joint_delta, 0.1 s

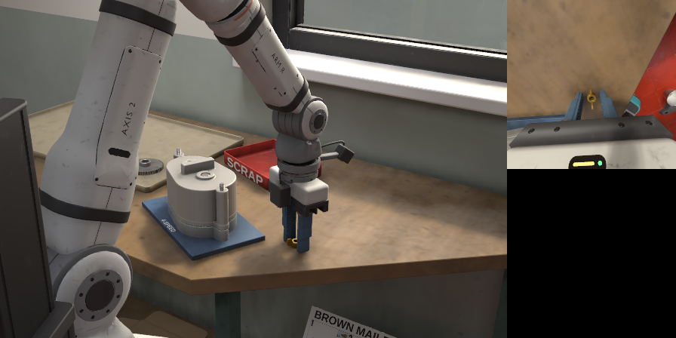R joints 34 18 124 0 38 15, 405 -237 13, 0 0 -100, -76 -65 0, 31. Torso joints 342. Camera -571 -336 573, 90 16 -40, 18 -98 0

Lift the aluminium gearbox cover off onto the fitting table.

R500496498500505500501
